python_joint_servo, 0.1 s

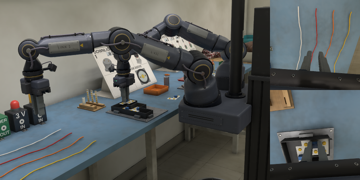R joints -34 75 25 60 -41 69 -113, 445 212 45, 0 -1 -100, 0 -100 1, 13. L joints 48 51 -13 23 -2 90 35, 420 713 142, -1 0 -100, -100 0 1, 18. Torso joints 468. Base. Camera -488 1276 486, 61 -75 -27, -78 -62 -6
right.servo_j([-0.600, 1.316, 0.429, 1.044, -0.720, 1.204, -1.965])
right.gripper.move(0.013)
left.servo_j([0.831, 0.895, -0.224, 0.408, -0.030, 1.565, 0.616])
left.gripper.move(0.018)
torso.move(0.468)
base.move(0.000, 0.000, 0.000)

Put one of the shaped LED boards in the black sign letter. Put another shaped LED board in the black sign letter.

right.servo_j([-0.598, 1.324, 0.425, 1.046, -0.723, 1.193, -1.964])
right.gripper.move(0.007)
